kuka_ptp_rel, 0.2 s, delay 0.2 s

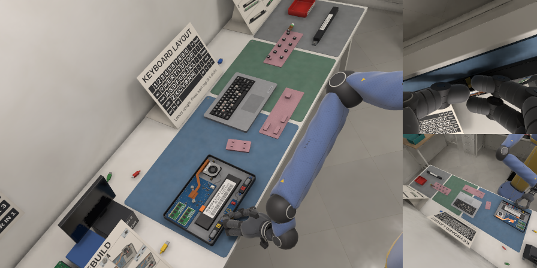R joints 63 -2 -116 98 -46 -87 85, 618 279 23, 82 18 -54, -3 96 27, 0, tips 0 -12 158, 15 11 161, -15 7 158. Torso joints 835. Base. Camera 89 583 1239, 58 -28 -77, -58 -80 -14

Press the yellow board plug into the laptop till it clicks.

PTP_REL {A1 -0.56, A2 0.67, A3 1.55, A4 0.84, A5 -0.63, A6 -0.69, A7 -1.04}
